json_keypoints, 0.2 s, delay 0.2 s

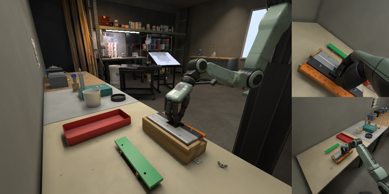R 636 -9 95, 6 4 -100, 98 20 7, 8, tips 19 42 149, 31 69 150, 8 69 150, -14 48 78. Base. Camera 980 426 395, -38 -86 -34, -91 40 0
{"arm": {"points": [628.4, -13.5, 214.4, 622.6, -11.9, 93.8, 649.5, -6.5, 95.7], "thumb": [19.4, 42.2, 148.9], "index": [30.9, 68.9, 149.9], "middle": [8.2, 68.8, 149.8], "ring": [-13.5, 48.4, 77.8]}, "base": [0.0, 0.0, 0.000]}

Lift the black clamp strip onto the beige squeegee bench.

{"arm": {"points": [628.8, -14.1, 220.9, 626.8, -11.8, 100.5, 646.4, -7.9, 101.9], "thumb": [21.4, 61.4, 142.0], "index": [29.0, 61.5, 147.2], "middle": [7.0, 59.8, 145.8], "ring": [-13.5, 48.4, 73.4]}, "base": [-0.1, 0.0, 0.000]}
